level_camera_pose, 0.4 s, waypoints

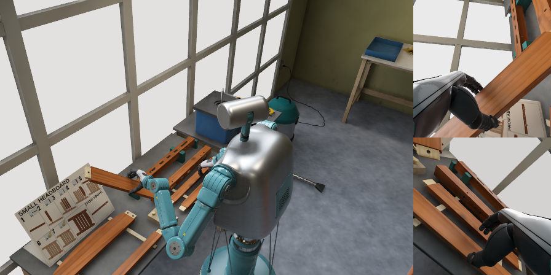R 79 1382 1515, 1 100 0, -85 1 53, 57, tips 15 11 124, 21 83 126, 4 83 125. L -298 1217 1251, -72 69 6, 22 31 -93, 64, tips 16 -7 125, 21 -86 125, 4 -86 125. Base. Camera 1474, 3 59 81, 100 -6 0
R520846629501600500415501553057t500500500i500500500m500500500 L426804563428569506522531407064t500500500i500500500m500500500 B500500500

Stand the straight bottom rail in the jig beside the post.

R520846629501600500415500553057m500500501 L434790594412540524485526404049t502461492i499526496m500514497
